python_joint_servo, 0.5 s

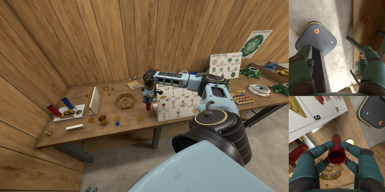R joints 48 73 -58 98 -102 83 84, 448 -400 924, 1 0 -100, -49 87 0, 14, tips 19 -15 129, 19 15 130, -19 14 130, -19 -15 130. L joints -42 12 0 132 -150 81 -40, 239 171 793, 11 -37 -92, 67 -65 34, 112, tips 19 66 131, 19 -66 131, -19 -66 131, -19 66 131. Torso joints 756. Base. Head -42 45. Camera 112 -56 1458, 53 -47 -71, -67 -74 0
right.servo_j([0.845, 1.276, -1.019, 1.719, -1.787, 1.443, 1.463])
right.gripper.move(0.014)
right.move_thumb(0.019, -0.015, 0.129)
right.move_index(0.019, 0.015, 0.130)
right.move_middle(-0.019, 0.014, 0.130)
right.move_ring(-0.019, -0.015, 0.130)
left.servo_j([-0.728, 0.204, -0.001, 2.307, -2.621, 1.408, -0.699])
left.gripper.move(0.112)
left.move_thumb(0.019, 0.066, 0.131)
left.move_index(0.019, -0.066, 0.131)
left.move_middle(-0.019, -0.066, 0.131)
left.move_ring(-0.019, 0.066, 0.131)
torso.move(0.756)
base.move(0.000, 0.000, 0.000)
head.move(-0.731, 0.784)

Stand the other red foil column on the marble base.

right.servo_j([1.057, 1.255, -0.889, 1.735, -1.691, 1.777, 1.479])
right.gripper.move(0.001)
right.move_thumb(0.018, -0.007, 0.126)
right.move_index(0.019, -0.001, 0.124)
right.move_middle(-0.019, 0.000, 0.124)
right.move_ring(-0.019, 0.002, 0.123)
left.servo_j([-0.726, 0.204, -0.001, 2.306, -2.621, 1.409, -0.699])
